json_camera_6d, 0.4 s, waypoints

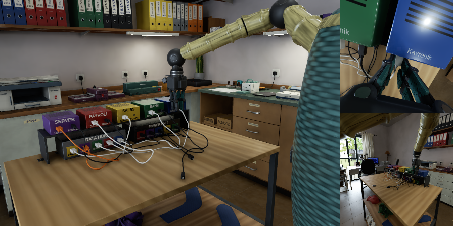R 37 -31 1250, 3 98 21, 80 -15 58, 17. Base. Camera 398, -2 -97 -23
{"arm": {"position": [0.037, -0.031, 1.250], "rotation": [-0.596, -0.152, 0.788, 0.802, -0.151, 0.578], "gripper": 0.017}, "base": [0.000, 0.000, 0.000]}

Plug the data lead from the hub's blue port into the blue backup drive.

{"arm": {"position": [0.037, -0.031, 1.252], "rotation": [-0.596, -0.168, 0.785, 0.802, -0.152, 0.577], "gripper": 0.032}, "base": [0.000, 0.000, 0.000]}
